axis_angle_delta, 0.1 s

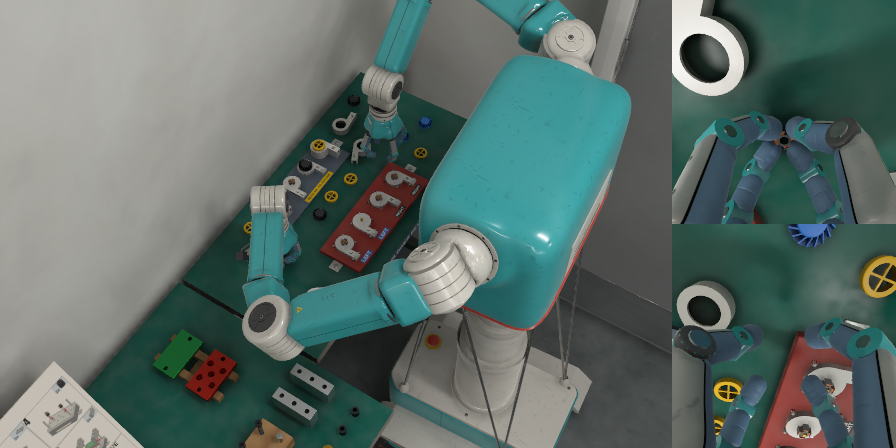R 378 -155 854, 0 0 -100, -83 56 1, 43, tips 0 -28 123, 28 0 123, 0 28 123, -28 0 123. L 445 193 818, 0 -1 -100, 91 42 0, 10, tips 0 11 123, 11 0 123, 0 -12 123, -12 0 122. Base. Camera -232 948 2415, 32 -46 -83, -86 -50 -6

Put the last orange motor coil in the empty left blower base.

right position: 4.4 -3.7 0.0; rotation: -0.01 -0.09 -1.00 5.0; gripper: 4.3; thumb: 0.0 -0.1 0.0; index: 0.1 0.0 0.0; middle: 0.0 0.0 0.0; ring: 0.0 0.0 0.0
left position: -2.1 -3.4 2.5; rotation: 0.00 0.05 -1.00 1.0; gripper: 0.0; thumb: 0.0 -0.7 -0.4; index: -0.9 0.0 -0.5; middle: 0.0 1.0 -0.5; ring: 0.8 0.0 -0.5
base: 0.0 0.0 0.0
